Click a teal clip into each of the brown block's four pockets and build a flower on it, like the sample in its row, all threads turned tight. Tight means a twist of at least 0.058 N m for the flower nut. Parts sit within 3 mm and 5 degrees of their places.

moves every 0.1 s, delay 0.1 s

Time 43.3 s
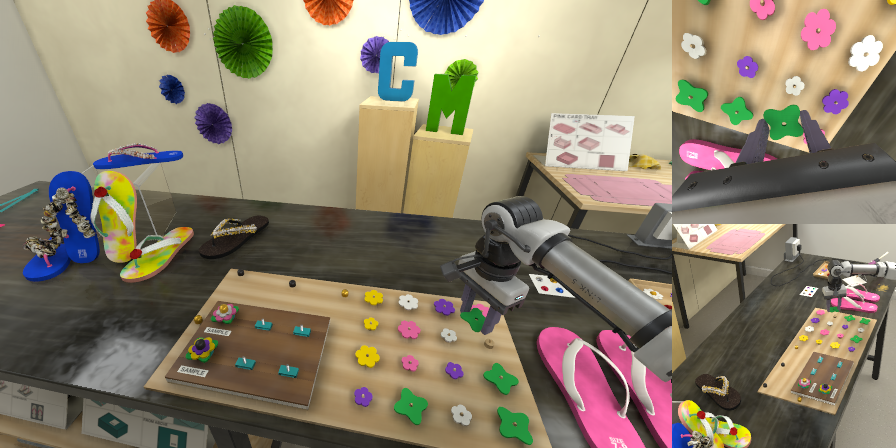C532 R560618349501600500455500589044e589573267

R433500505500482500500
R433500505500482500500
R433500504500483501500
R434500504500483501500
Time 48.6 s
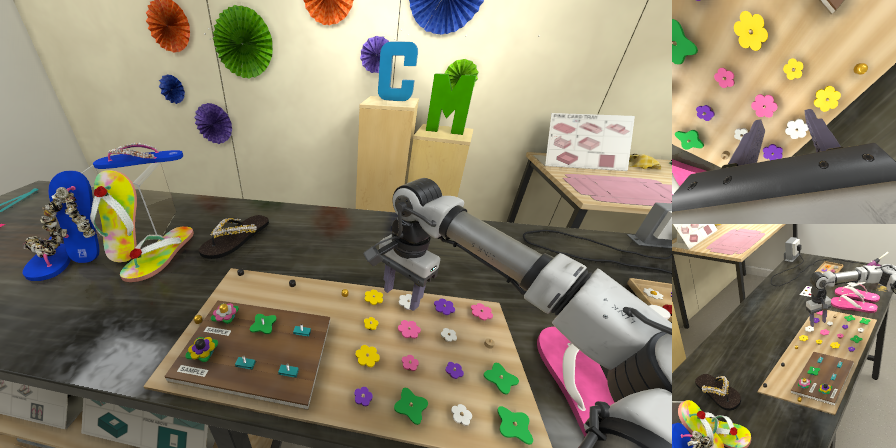C532 R539618364499600500439499579057e582572284

R567500507500519499500
R567500507500519500500
R562503506500517500500
R552510505500514499500
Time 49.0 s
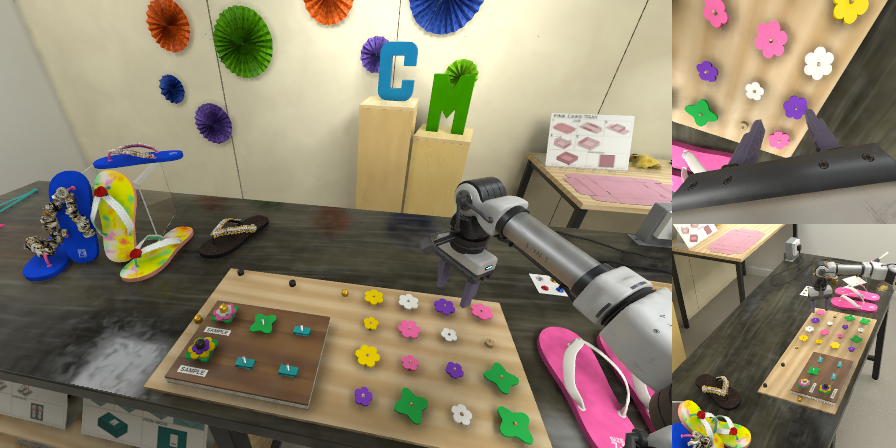C532 R567618366499600500463500593057e585572279

R537516504500510499500
R520520503
R507518501500502499500
R502513501
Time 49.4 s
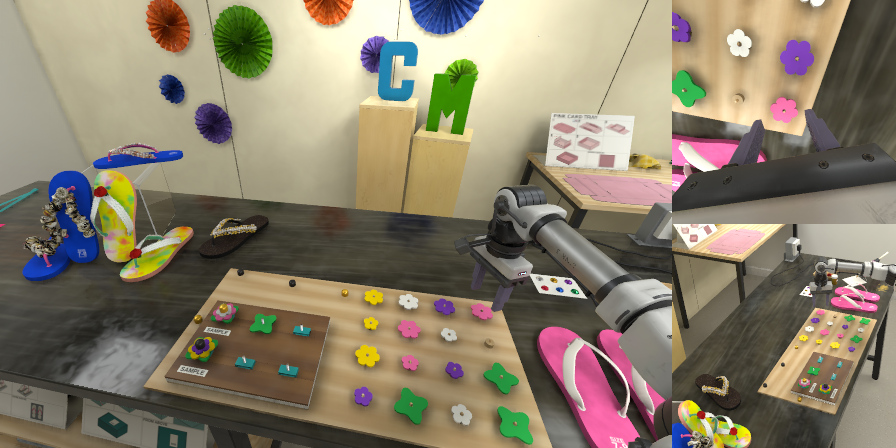C532 R581624368499600500474500597057e585575278

R500506501
hold
hold
hold
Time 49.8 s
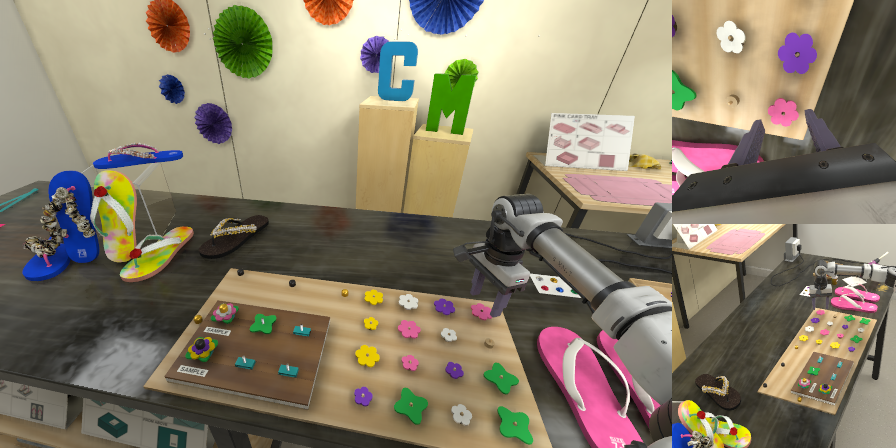C532 R581627368500600500475500597057e585576278

R500507499500498500500
R500513498500496500500
R500516499
R500514500
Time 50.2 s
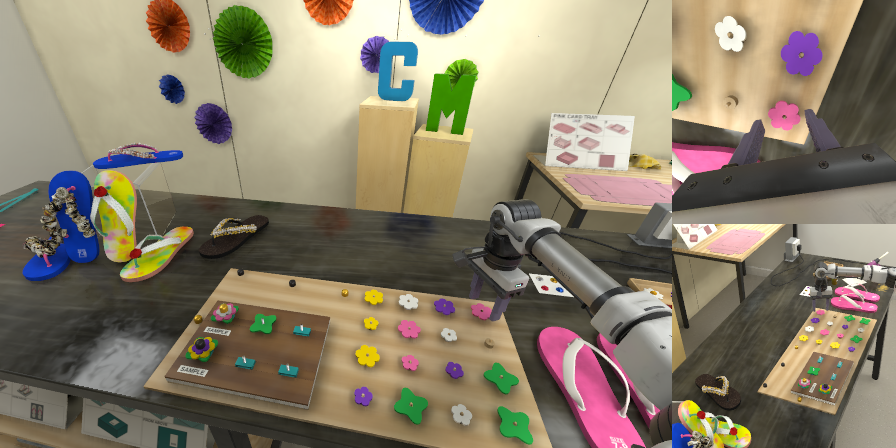C532 R581631367500600500472500596057e586578278

R499509500
hold
hold
R500499500500500500480
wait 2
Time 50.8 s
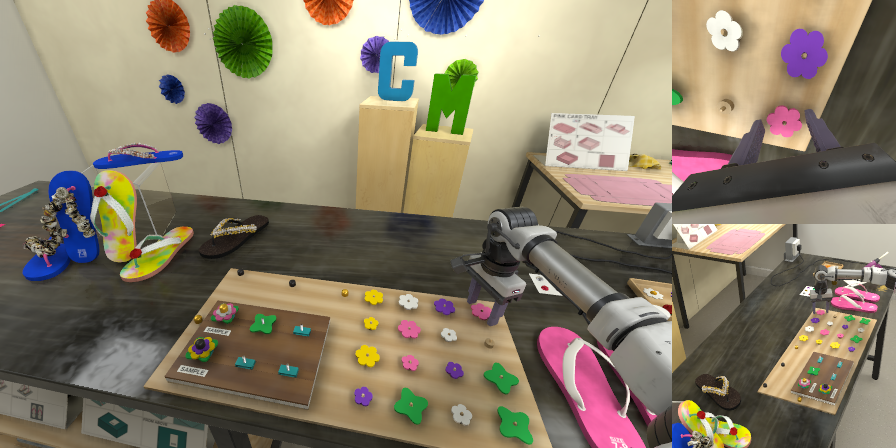C532 R581633367500600500472500596057e586579278

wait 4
R500500500500500500492
hold
hold
R500486500
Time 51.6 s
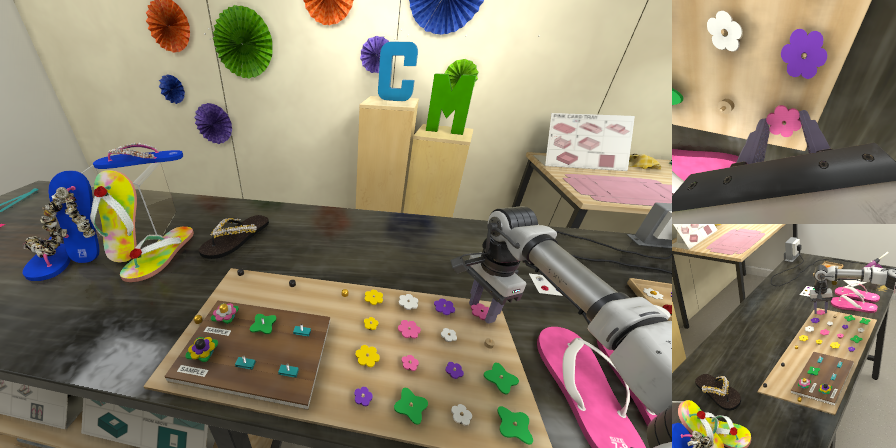C532 R581633367500600500472500596043e586579278

R497472500
R482463498
R463465497500501501500
R448476496
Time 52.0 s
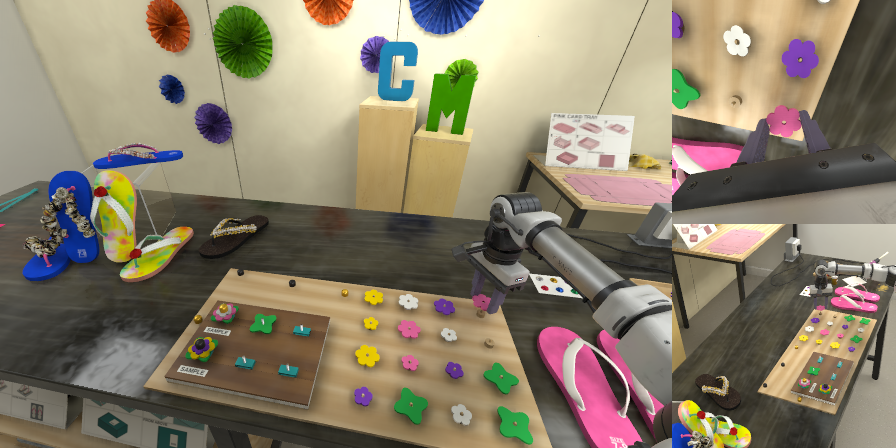C532 R576622367500600500472500596043e585573278

R439491494500502500500
R435499493500502500500e495500511
R434500494
R434500494500502501500
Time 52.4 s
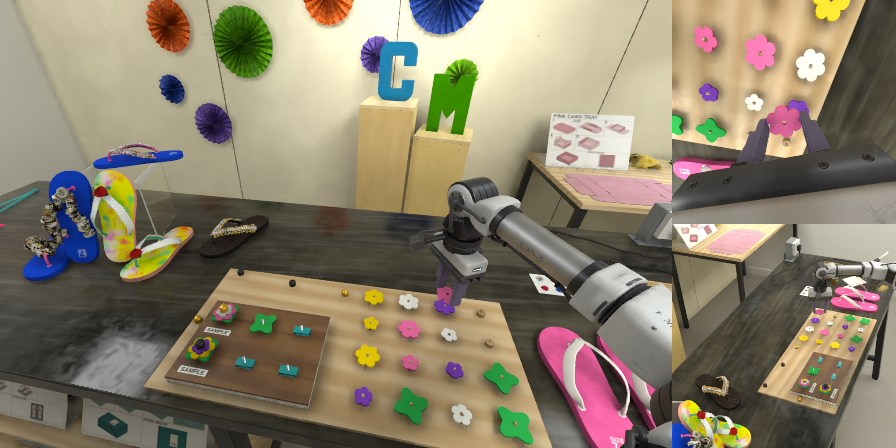C532 R551618365501600500474500597043e583571283

R435501494
R435500494500502501500
R435500494
R435500494500502500500
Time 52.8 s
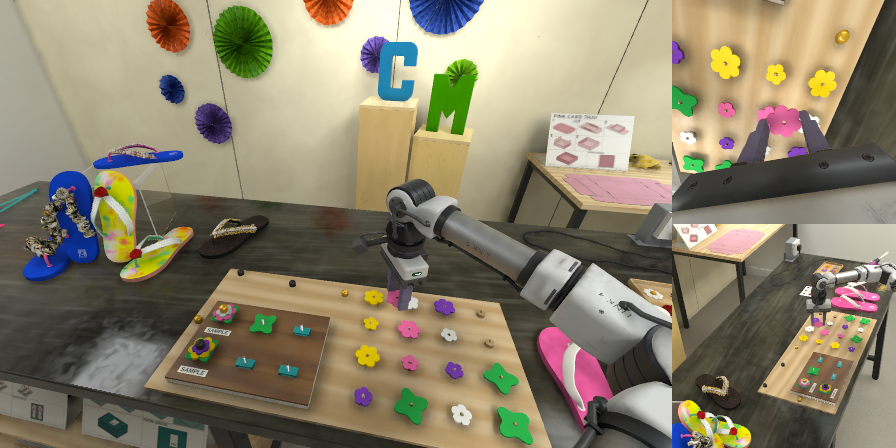C532 R523618362500600500477500597043e576569293

R435500494500502500500
R434500494
R435500494500502501500
R435500494
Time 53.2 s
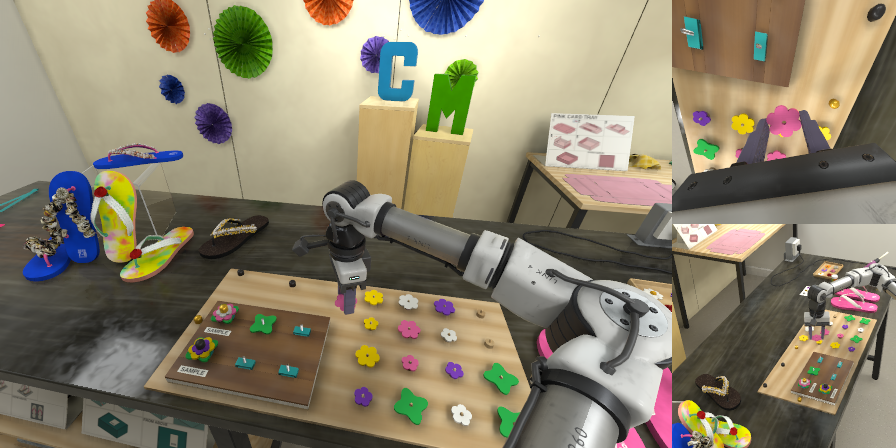C532 R496618360500600500479500598043e564567306

R435500494500502500500
R436500495500502500500
R439502495
R455509496
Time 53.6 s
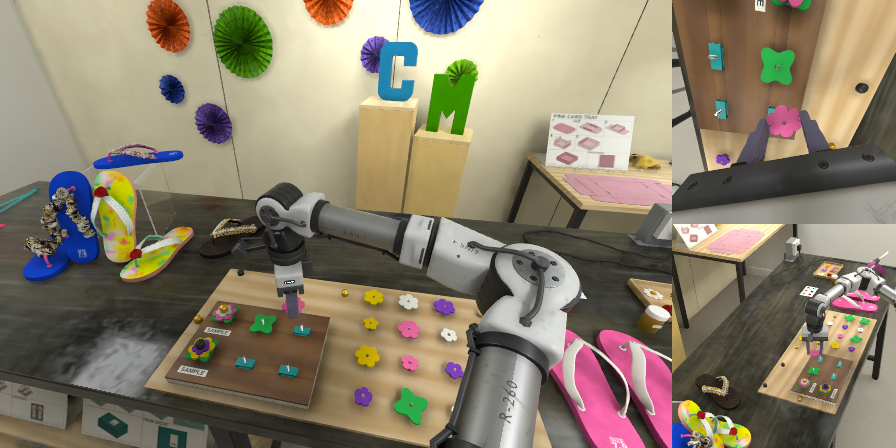C532 R469618358501600500482500598043e547565319

R473516497
R489515499500501501500
R497509500
hold
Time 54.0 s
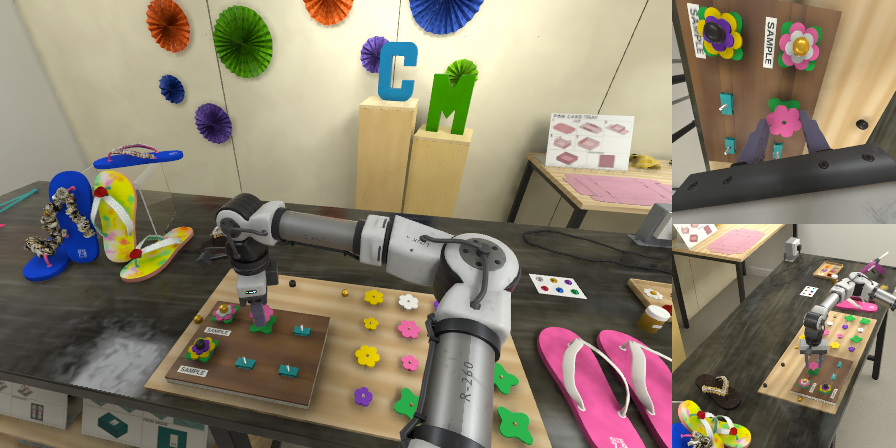C532 R458623357500600500483500599043e541567322

hold
hold
R501502499500497500500
R501504499500495500500
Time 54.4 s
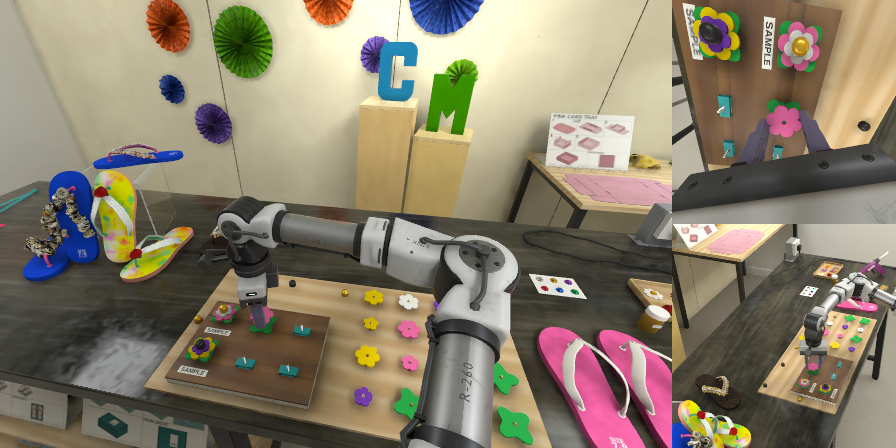C532 R458624357500600500482500598043e542567322

R501507499500496500500
R500509500
R500510500
R500509500
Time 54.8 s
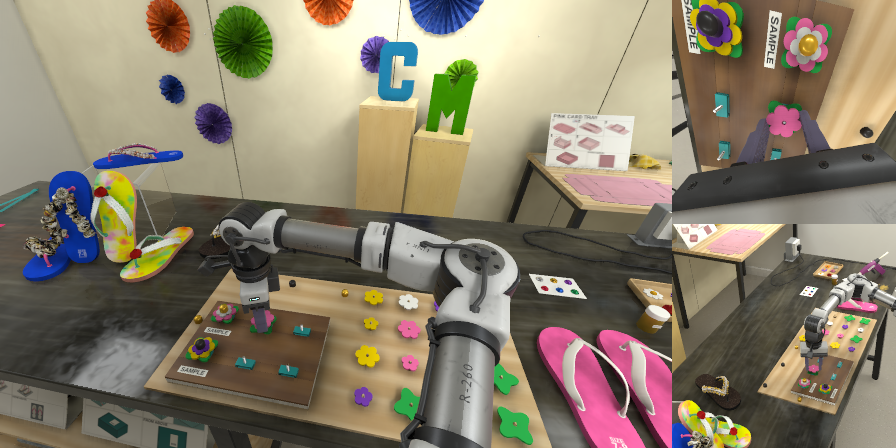C532 R459627357500600500478500598043e542569323

R500506500
hold
hold
R500501500500500500510
hold
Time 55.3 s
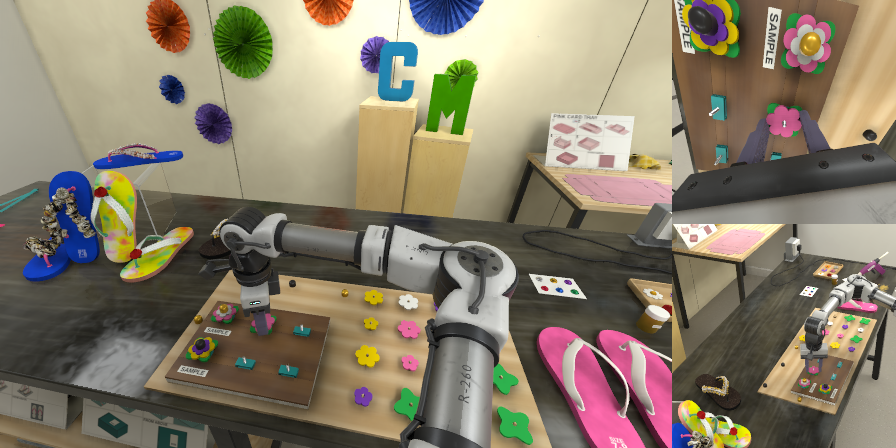C532 R459628357500600500478500598043e542570323

hold
hold
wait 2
R501493500
R502479499
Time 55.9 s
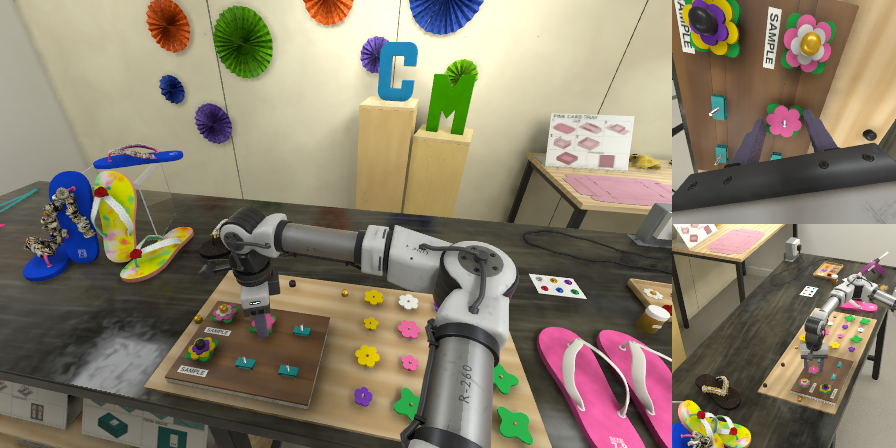C532 R459628357500600500478500598053e542569323

R514472493500500500491e513489491
R535476483e532492480
R553486475500499500500e548498469
R560494472e553500461
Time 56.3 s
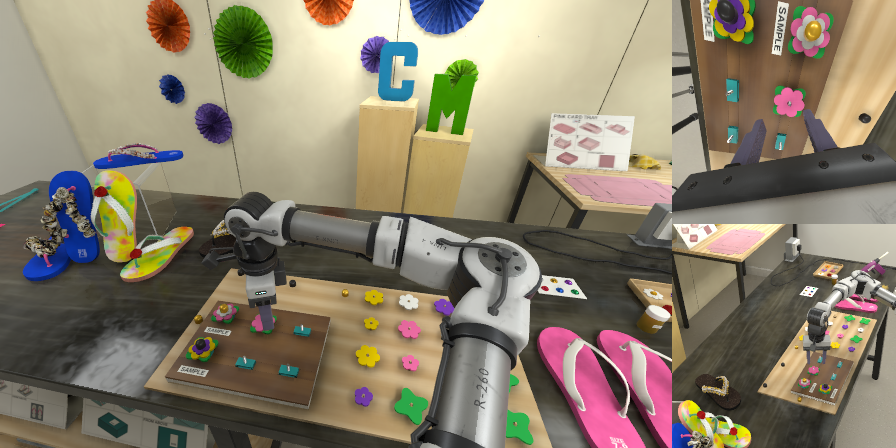C532 R468619352500600501478499598053e554566315

R561499470499499500500e553503455
R561500470e550505450
R562500470499499500500e547508445
R562500470
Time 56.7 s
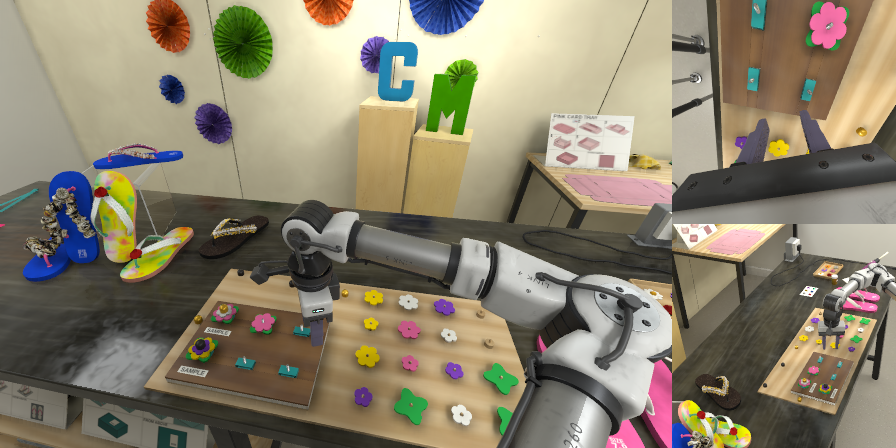C532 R494618340499600501477499597044e575568294

R562500470499499499500
R562501470499499499500
R562501470
R562500470499499500500e520506426
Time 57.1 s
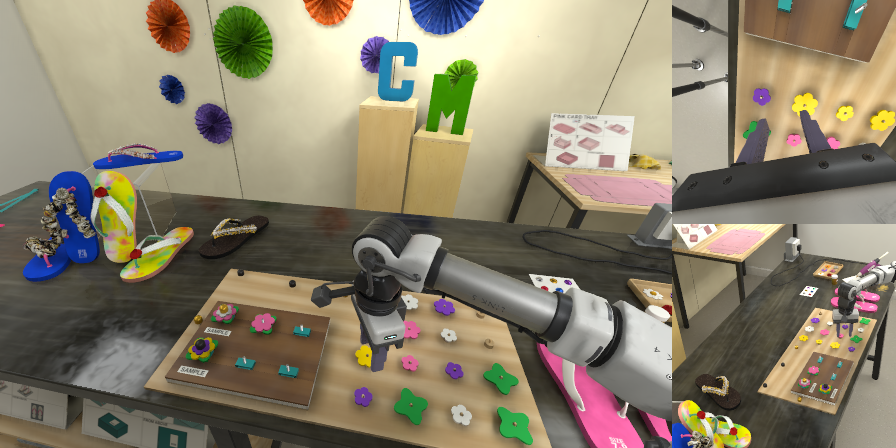C532 R519618327500600501476499597044e589572266

R562502470e512497424
R561505471500499500500e506502426
R550512476500499500500e501511444
R531522485e500517466
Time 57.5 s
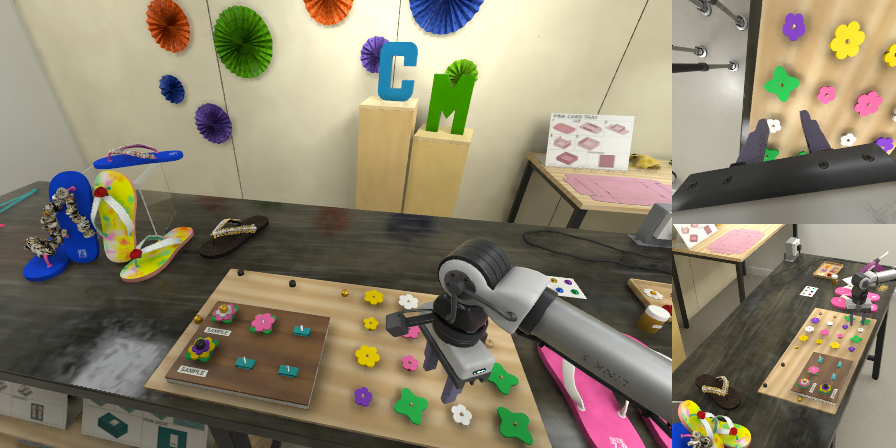C532 R544619315499600501474499597044e592575237

R514524494e500513485
R504516498e500509496
R501506499
R500502500
